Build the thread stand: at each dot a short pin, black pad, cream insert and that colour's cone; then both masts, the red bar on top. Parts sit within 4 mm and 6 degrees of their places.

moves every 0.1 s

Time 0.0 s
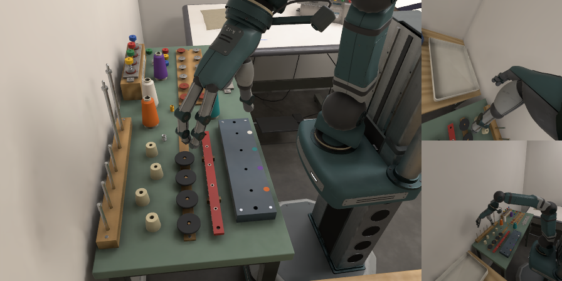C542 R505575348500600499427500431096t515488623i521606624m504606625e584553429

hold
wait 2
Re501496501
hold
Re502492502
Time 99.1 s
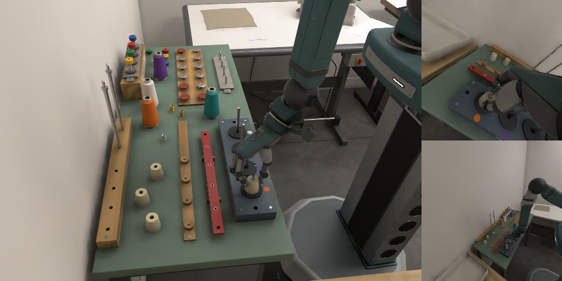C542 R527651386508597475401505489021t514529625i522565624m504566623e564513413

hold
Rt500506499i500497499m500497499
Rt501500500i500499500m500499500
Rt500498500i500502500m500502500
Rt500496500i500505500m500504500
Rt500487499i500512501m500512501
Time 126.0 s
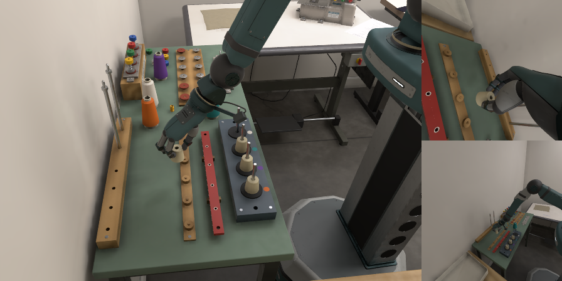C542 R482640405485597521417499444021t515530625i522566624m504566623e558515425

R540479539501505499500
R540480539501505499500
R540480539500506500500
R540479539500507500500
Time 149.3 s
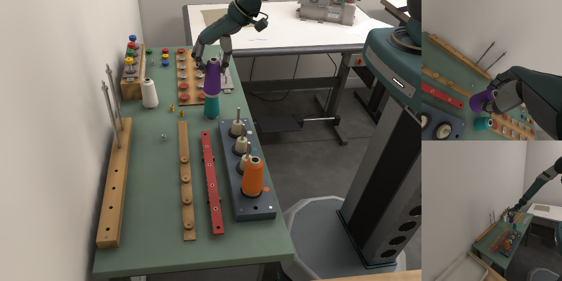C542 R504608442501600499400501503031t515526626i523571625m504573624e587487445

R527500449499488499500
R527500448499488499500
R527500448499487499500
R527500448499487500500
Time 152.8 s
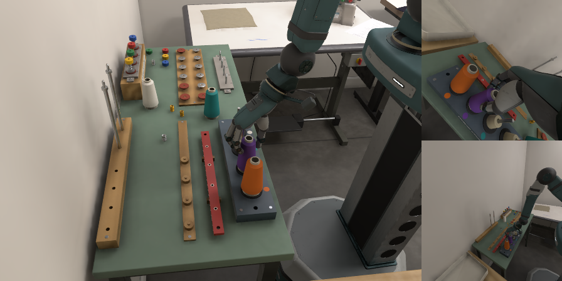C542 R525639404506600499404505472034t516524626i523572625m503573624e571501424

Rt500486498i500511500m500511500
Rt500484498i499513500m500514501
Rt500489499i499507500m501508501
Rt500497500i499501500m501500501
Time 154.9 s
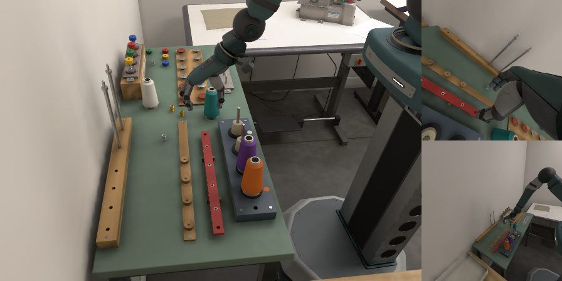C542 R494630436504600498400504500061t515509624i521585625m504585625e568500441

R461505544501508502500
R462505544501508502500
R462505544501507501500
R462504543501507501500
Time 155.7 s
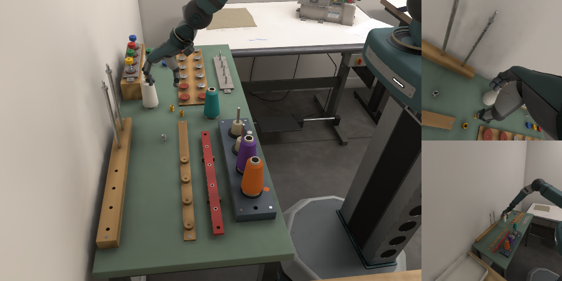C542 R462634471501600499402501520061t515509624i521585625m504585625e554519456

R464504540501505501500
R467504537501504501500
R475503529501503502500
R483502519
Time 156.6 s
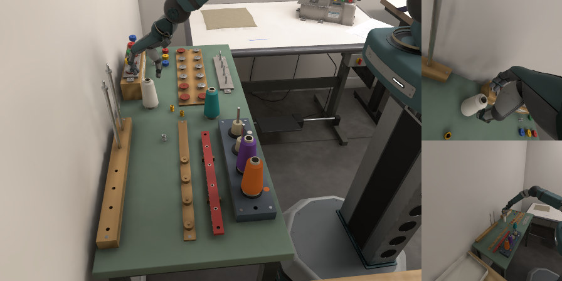C542 R449636486500600500403500526061t515509624i521585625m504585625e549534464

R500508499
R499516499
R499521499
R500522500
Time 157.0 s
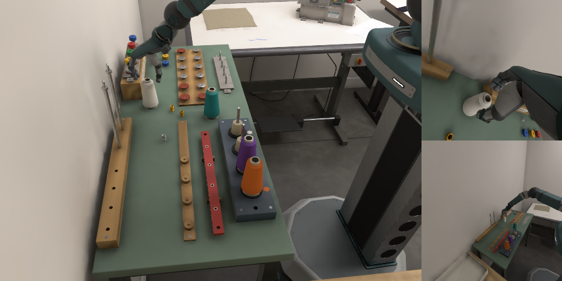C542 R449641486500600500403500525061t515509624i521585625m504585625e547538464

R500520500
R500518500
R500511500
hold
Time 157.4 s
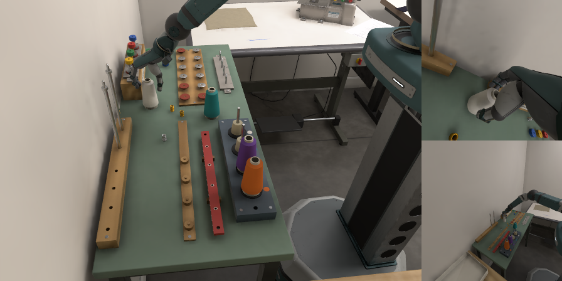C542 R449649486500600500403500525061t515509624i521585625m504585625e546543464

hold
hold
Rt501510500i500495500m500496500
Rt500509500i502497501m498497501
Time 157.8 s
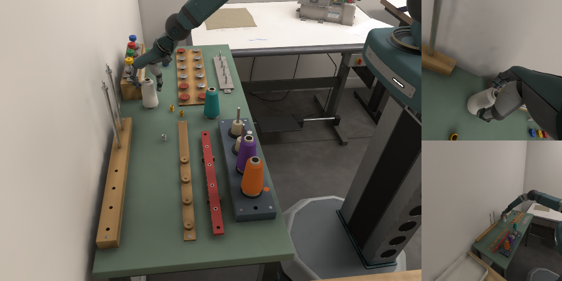C542 R449648486500600500403500525055t516513625i521583625m504583625e546543464

Rt500510500i502493500m499493499
Rt500510500i502493500m500493499
Rt501510500i501493500m500493499
Rt501510499i500493499m500494499
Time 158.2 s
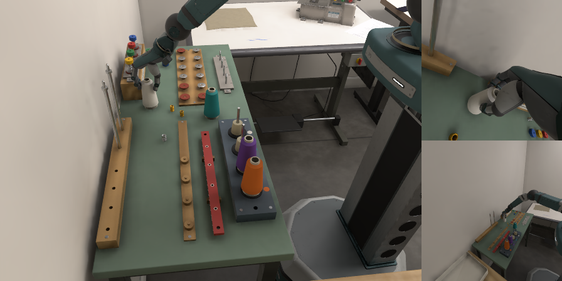C542 R449648486500600500403500525036t516524625i524575625m503576625e546543464

Rt501510499i499493499m500494499
Rt500510499i499493499m501494498
Rt499510499
Ri499494499
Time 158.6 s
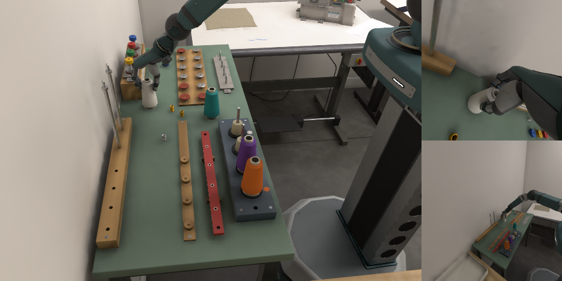C542 R449648486500600500403500525033t516525625i523573625m504574624e546543464

Rt499510499m500495499
Ri499494499
R500499500t500510498
R501492499
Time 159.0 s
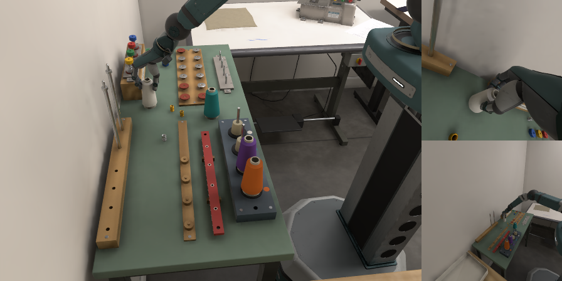C542 R449648486500600500403500525032t515526626i523572625m503573624e546543464

R504483498
R513476492500499500500
R524473486
R534474479500498500500
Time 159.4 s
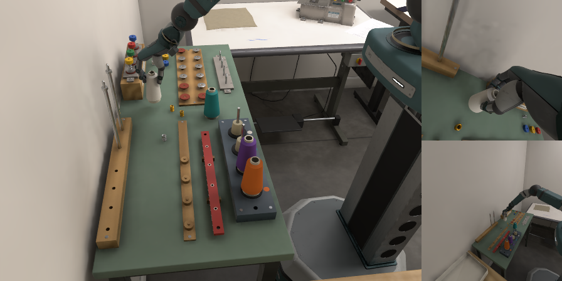C542 R455638482499600500403500524031t515526626i523572625m503573624e549532462

R541476474500497499500
R546478471500497499500
R546478470499497499500
R547478470499497499500
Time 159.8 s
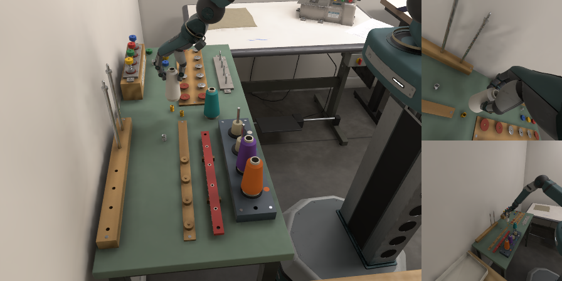C542 R474629470500600500402500520031t515526626i523572625m503573624e559513457

R546479471499497499500
R547479470500496499500
R547479470500496498500
R546479470500495498500
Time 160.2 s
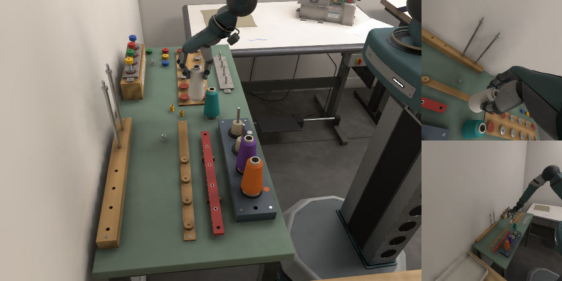C542 R493621459500600499401501515031t515526626i523572625m503573624e572498451

R546479470499495499500
R546478469499495499500
R546479470499495499500
R543485471500494499500
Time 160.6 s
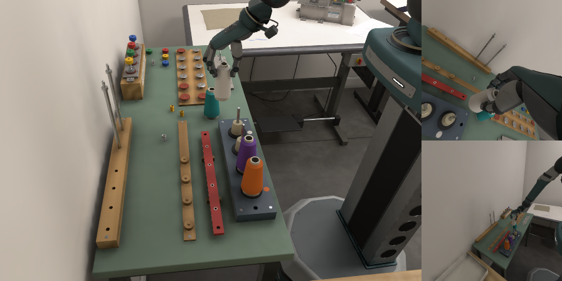C542 R512612447501600499400501508031t515526626i523572625m503573624e587487446

R538493474500494499500
R525505483
R512512491499498499500
R503511496
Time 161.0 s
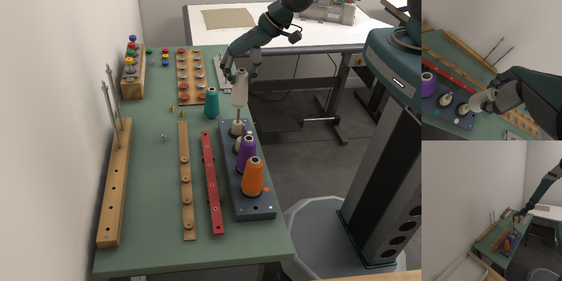C542 R521614441501600499400501503031t515526626i523572625m503573624e593484444

hold
hold
hold
R500503500500500498500
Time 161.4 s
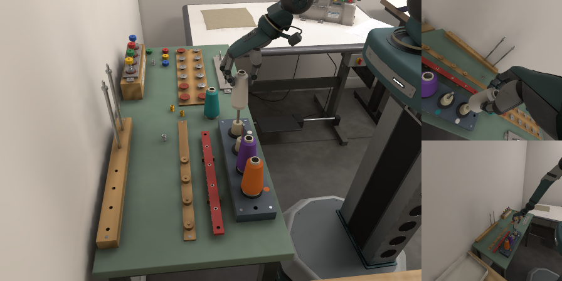C542 R521615441502600499400502503031t515526626i523572625m503573624e592485444

R499506500
R500509500500500498500
R500511500
R500517500
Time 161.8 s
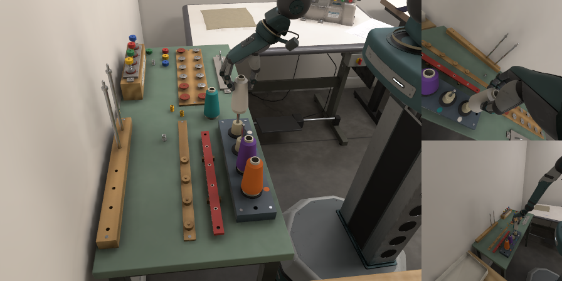C542 R521619441504600499400504503031t515526626i523572625m503573624e589486444

R500523500
R500528500
R500530500
R500530500
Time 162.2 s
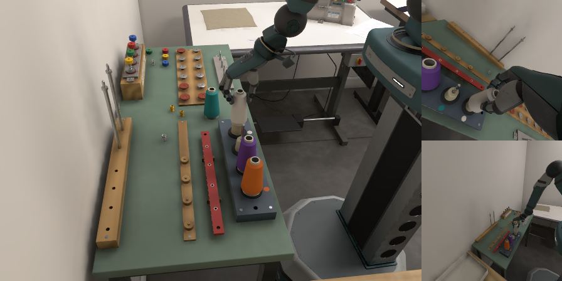C542 R521631441504600499400505503031t515526626i523572625m503573624e578493444

R500528500
R500522500
R500515500
R500507500
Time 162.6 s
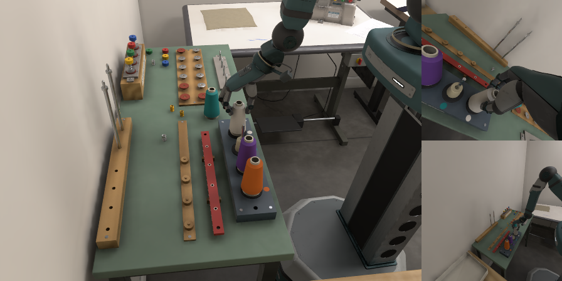C542 R521639441504600499400505503031t515526626i523572625m503573624e569499444

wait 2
Rt500507498i500496499m500497499
Rt500502500i500499500m500499500
Rt500499500i500501500m500501500
Rt500497500i500503500m500503500
Rt500496500i500505500m500505500
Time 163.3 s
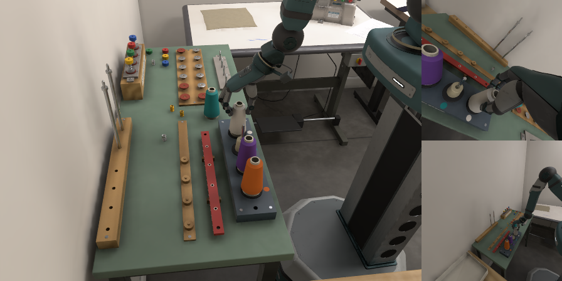C542 R521639441504600499400504503035t515524626i523573625m503575624e569500444

Rt500482498i499514500m500515500
Rt500486499i499511500m501511501
Rt500491499i499504500m501504501
Rt500499500m501497501
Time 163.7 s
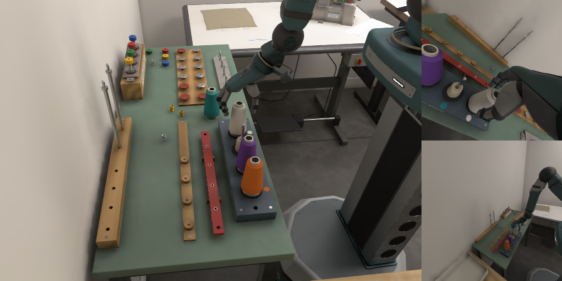C542 R521639441504600499400504503061t515510625i522585625m504586625e569500444

Ri499498500
Rt500501500
hold
hold
R500492501t500498500i500502500m500503500
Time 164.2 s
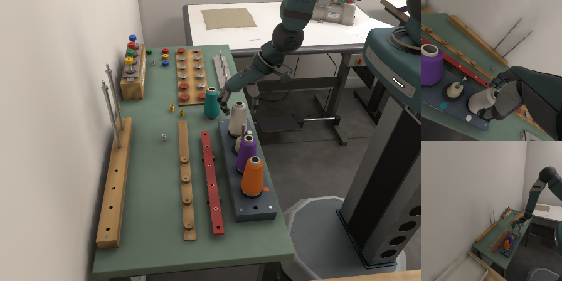C542 R521639441504600499400504503057t515511625i521583625m504583625e569500444

R499483502
R497473506500501501500m500502500
R493471512500503501500
R485483525500506501500t500499500
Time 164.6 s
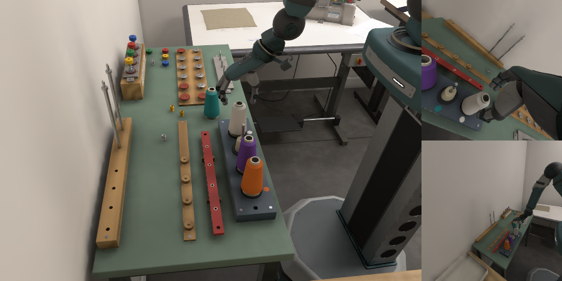C542 R519630443503600499400503505061t515509625i521585625m504585625e577494445

R477500537500509501500
R473511544501509501500
R473514545501509501500
R476513543501508502500
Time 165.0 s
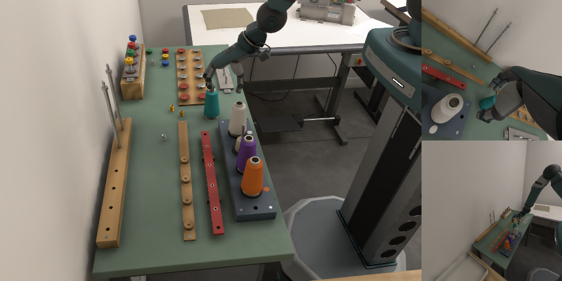C542 R509632459502600499401502517062t515508625i521585625m504585625e572498452

R478511539501507502500
R483509531501505501500
R489506521501504501500
R495503511
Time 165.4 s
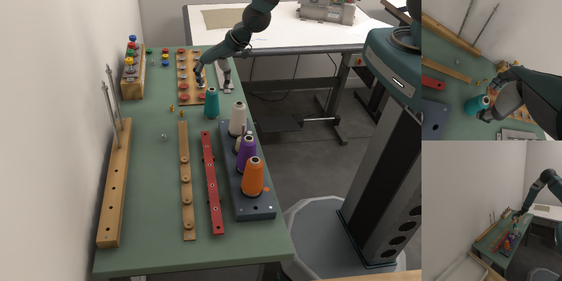C542 R502636471500600500403501525062t515508625i521585625m504585625e567503458

hold
hold
R501500500500500500500
R501501500
R501508500
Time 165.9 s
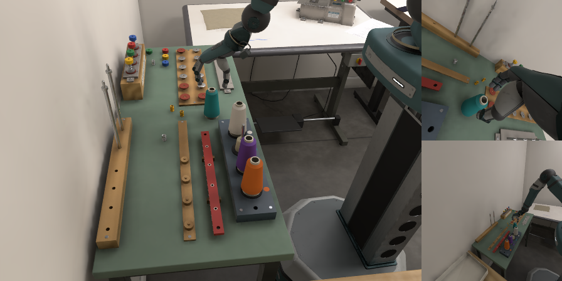C542 R501636472500600500403500526062t515508625i521585625m504585625e567504459

R500516500
R500521500
R500521500
R500519500
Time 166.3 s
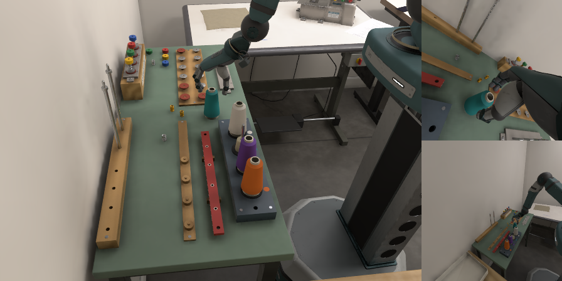C542 R502644472500600500403500526062t515508625i521585625m504585625e562509460

R500517500
R500511500
hold
hold
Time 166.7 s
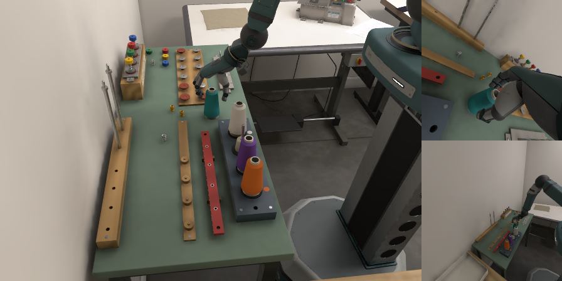C542 R501648472500600500403500526062t515508625i521585625m504585625e560513461

hold
Rt502511500i500495500m500495500
Rt500510500i502497501m499497501
Rt500510500i502493500m499493499
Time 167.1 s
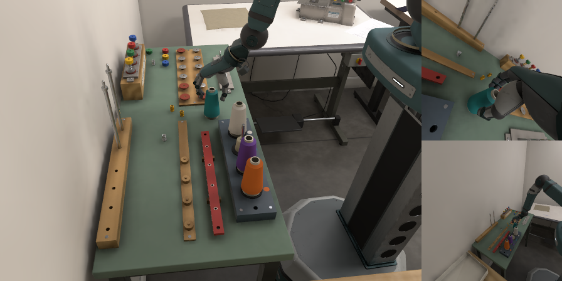C542 R501648472500600500403500526051t516516625i522582625m504582626e560513461

Rt500510500i502493500m499493499
Rt501510500i501493500m500493499
Rt502510499i500493499m500494498
Rt501510499i499493499m500494499
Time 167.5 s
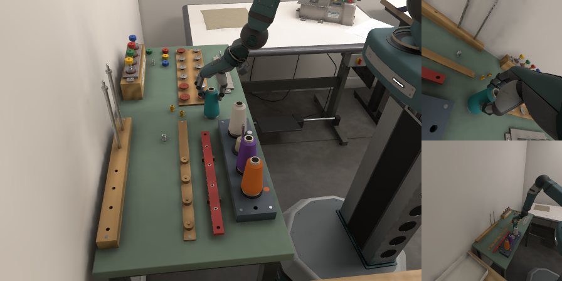C542 R502648472500600500403500526035t516524625i524575626m503575625e560513461

Rt500510499m500494498
Rt499511498i499494499m501494498
Ri499493499m501494498
hold
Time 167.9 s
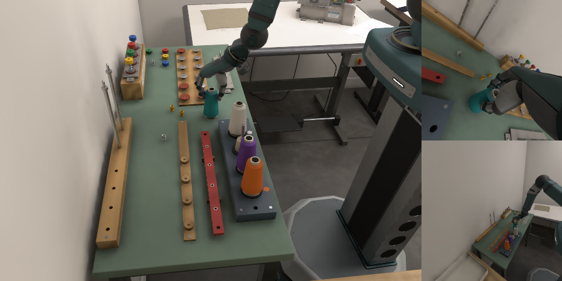C542 R501648472500600500403500526032t516526625i523573625m504573624e560513461

Ri499494499
R501499500
R501492499
R501483498
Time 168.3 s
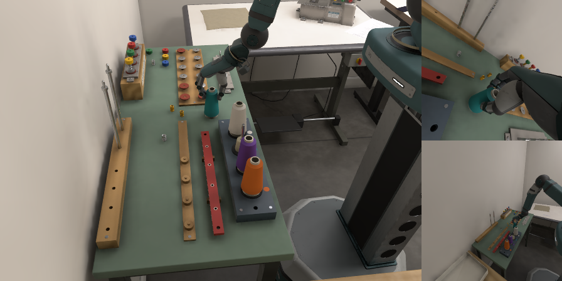C542 R502647472500600500403500526031t516526625i523573625m504573624e560512461

R502474494500499500500
R505467489500498500500
R508461482500496500500
R511459476500495499500
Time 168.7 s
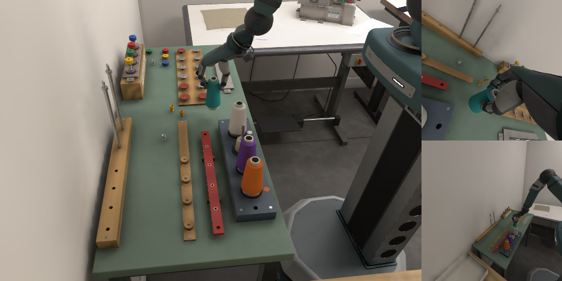C542 R504635468500600500403500523031t516526625i523572625m504572624e568502457

R512457471499495499500
R513457469499494499500
R514458467500493499500
R515461464500492499500
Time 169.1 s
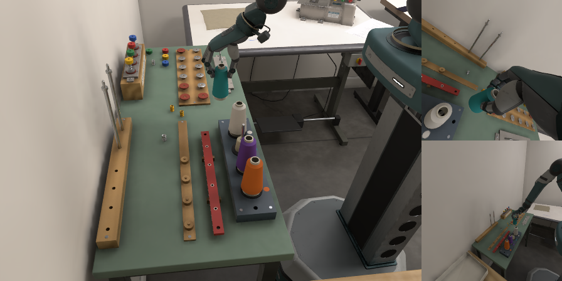C542 R509617456500600500401500514031t516526625i523572625m504572624e584489449

R517470458499491499500
R519480453499490499500
R520490450499488499500
R520497449499487500500
